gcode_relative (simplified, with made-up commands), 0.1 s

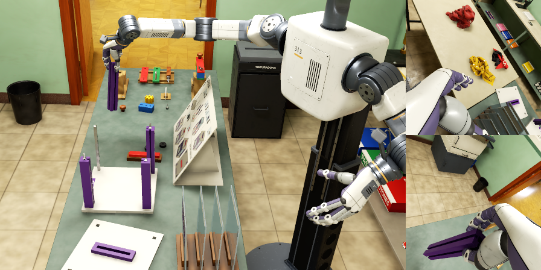R 508 -670 329, -2 -1 -100, 21 -98 1, 25, tips 15 26 124, 24 67 125, 6 66 125, -10 43 57, -22 42 51. L 428 381 422, 36 -79 -49, -72 -57 39, 96, tips 15 12 123, 21 -106 124, 4 -106 125, -13 -107 122, -28 -104 102. Base. Camera 1145 944 1134, -47 -70 -54, -85 53 5

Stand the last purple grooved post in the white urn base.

T1 G91 G1 X12.5 Y15.0 Z12.0 A-0.3 B-0.1 C4.4 S9.9
